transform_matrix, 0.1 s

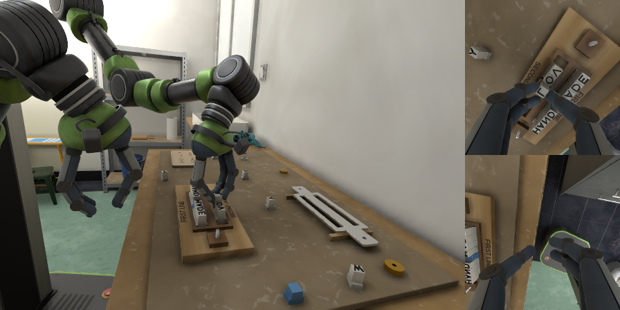R 405 -290 899, 0 0 -100, -86 -51 -1, 21, tips 0 -20 145, 12 18 147, -12 19 147. L 575 -175 871, 9 4 -99, -71 -70 -10, 7, tips 0 12 145, 12 -14 147, -12 -10 146. Base. Camera 596 -625 1080, 2 96 -27, 100 0 7
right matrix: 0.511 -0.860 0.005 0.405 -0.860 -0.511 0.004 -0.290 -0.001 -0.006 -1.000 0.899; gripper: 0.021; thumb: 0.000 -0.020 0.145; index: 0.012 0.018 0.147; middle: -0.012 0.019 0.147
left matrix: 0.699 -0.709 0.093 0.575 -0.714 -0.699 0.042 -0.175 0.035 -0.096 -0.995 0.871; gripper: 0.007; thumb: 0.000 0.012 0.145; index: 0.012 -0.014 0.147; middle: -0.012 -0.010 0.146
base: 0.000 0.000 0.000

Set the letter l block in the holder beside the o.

right matrix: 0.511 -0.860 0.005 0.405 -0.860 -0.511 0.003 -0.290 0.000 -0.006 -1.000 0.899
left matrix: 0.693 -0.714 0.100 0.575 -0.720 -0.692 0.044 -0.174 0.038 -0.103 -0.994 0.867; gripper: 0.000; thumb: 0.000 0.009 0.144; index: 0.012 -0.008 0.145
